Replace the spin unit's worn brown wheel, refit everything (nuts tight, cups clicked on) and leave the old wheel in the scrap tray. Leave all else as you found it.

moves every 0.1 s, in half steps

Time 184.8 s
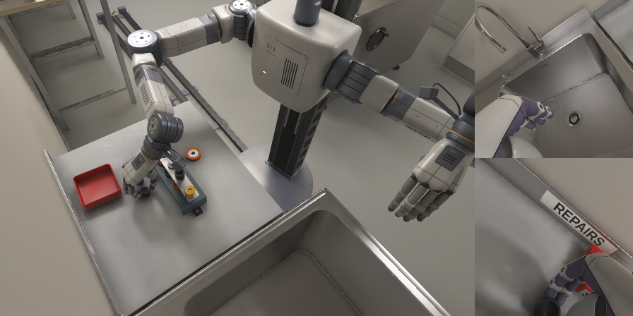C554 R443699364500600500418500443029t515524624i523569626m506568625r490543557l478542551e438648458 L599640333500600500568500573096t515512623i521394624m504394625r487393622l472396602e665652375

R514418501t500497500i501504500m500505500r500498507l501498506
R536406503r500500504l500499503
R556406507r500501503l500500503
R576420508r500500502l500500502
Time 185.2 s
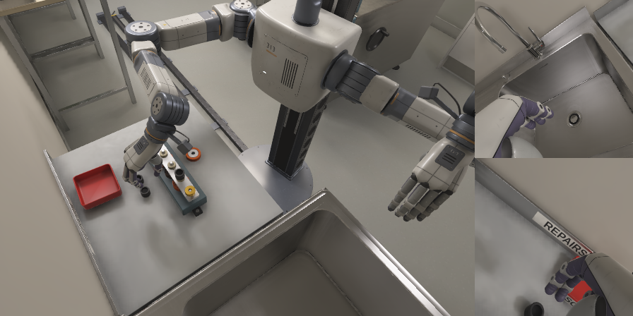C554 R448683364500600500418500443037t515521624i524573626m506573625r490541563l478540556e439639456 L599640333500600500568500573096t515512623i521394624m504394625r487393622l472396602e665652375

R588438509
R585468510
R569494507r500499501l500500501
R543528504
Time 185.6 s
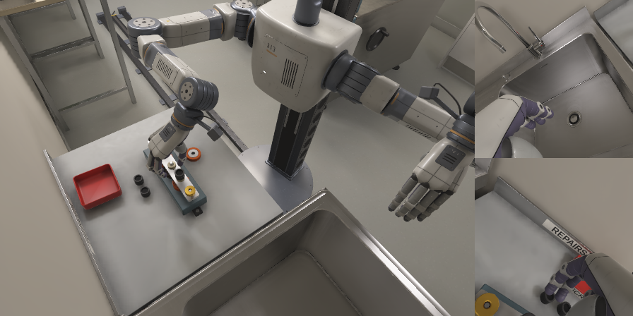C554 R467673367500600500418500443037t515521624i524573626m506573625r490541565l478540558e443634451 L599640333500600500568500573096t515512623i521394624m504394625r487393622l472396602e665652375

R522550502r500499501
R506552502r500500501
R502538501l501499501
R500520500
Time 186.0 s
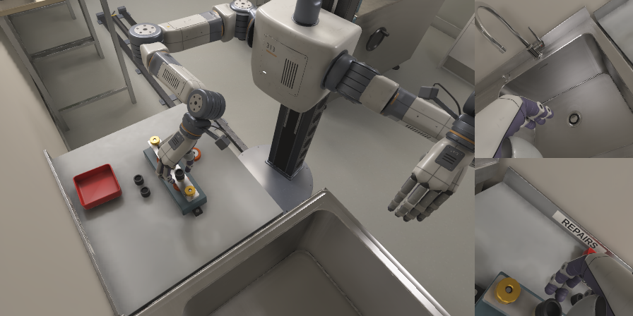C554 R470682367500600500418500443037t515521624i524573626m506573625r490540566l478540559e443638450 L599640333500600500568500573096t515512623i521394624m504394625r487393622l472396602e665652375

hold
hold
Rt500505500i500494500m500496500
hold
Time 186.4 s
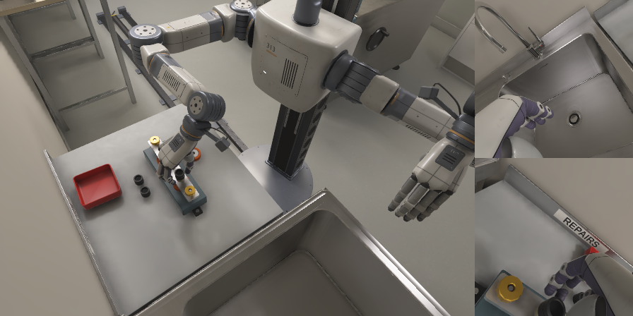C554 R470683367500600500418500443032t515523624i524570626m506571625r490540566l479539560e443639450 L599640333500600500568500573096t515512623i521394624m504394625r487393622l472396602e665652375

Ri500494500m500496500
Rt500504500i500494500m500496500
Rt500504500i500494500m500496500
Rt500499500i500494500m500496500
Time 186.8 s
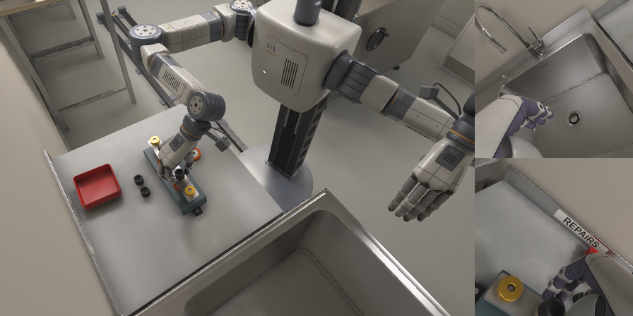C554 R470683367500600500418500443024t515526624i524564626m506566625r490540566l479539560e443639450 L599640333500600500568500573096t515512623i521394624m504394625r487393622l472396602e665652375

Rm500496500
Ri500499499m500496500
Rm500496500
Rm500496500
Rt501506499i499496499m500498499
